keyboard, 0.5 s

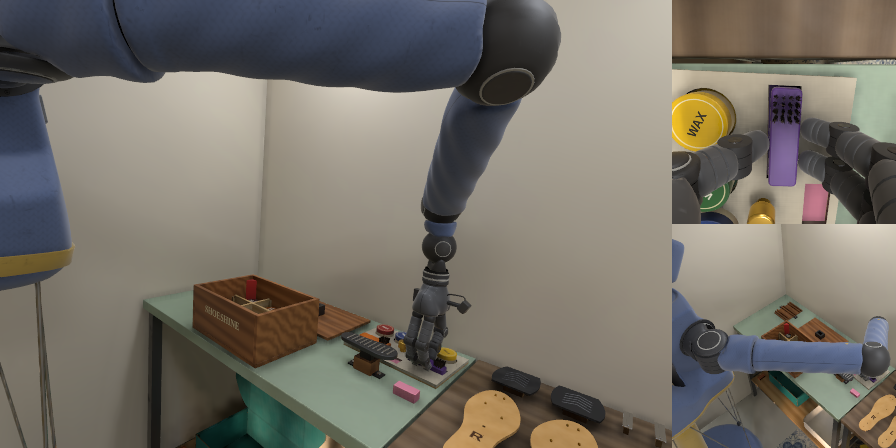R 244 389 796, -1 100 -1, -69 -2 -72, 26, tips 0 -24 176, 15 24 178, -15 24 178. Base. Camera 421, 1 11 99, 100 -7 0

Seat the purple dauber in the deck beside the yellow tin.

> a2 r21 s3 z8 thumb 0 -3 0 index 0 3 0 middle 0 2 0
